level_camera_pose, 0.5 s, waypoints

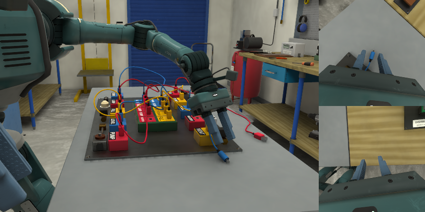R -130 133 228, 40 91 13, 30 0 -95, 36. L 165 276 681, 34 83 -44, -79 0 -61, 36. Base. Camera 336, 0 27 96, 100 0 0
R468533307540591513530500405036 L541569420534583456421500439036 B500500500

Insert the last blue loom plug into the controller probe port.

L541579419534583456421500438026
